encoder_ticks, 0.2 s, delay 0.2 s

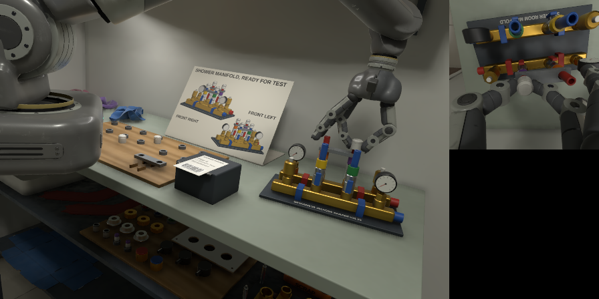R joints 10 54 23 56 -47 92 -144, 754 10 158, -8 -1 -100, -60 80 4, 14, tips 0 -21 174, 30 95 176, 0 17 177, -30 100 175. Torso joints 755. Camera 172 -561 330, 36 88 -30, 93 -34 12
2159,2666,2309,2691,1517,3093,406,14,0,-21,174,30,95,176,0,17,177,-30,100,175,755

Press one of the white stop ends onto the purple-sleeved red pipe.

2159,2666,2309,2691,1517,3095,405,2,0,-22,174,30,95,176,0,18,177,-30,99,175,755
